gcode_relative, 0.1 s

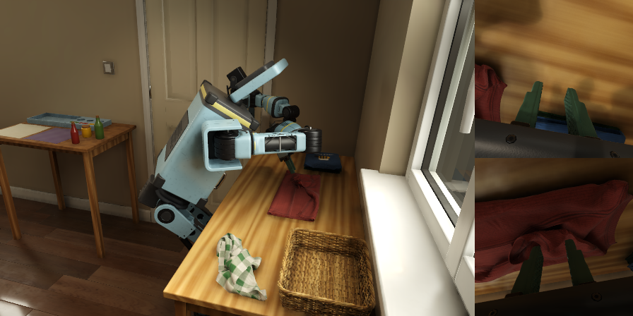R 440 11 839, 45 -20 -87, 39 92 -1, 30. L 474 225 870, 0 0 -100, 41 91 0, 30. Base. Camera -90 -1488 1508, 15 92 -37, 99 -15 3

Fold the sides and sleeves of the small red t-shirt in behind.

T1 G91 G1 X2.6 Y0.5 Z6.6 A1.0 B2.3 C0.0 S31.7
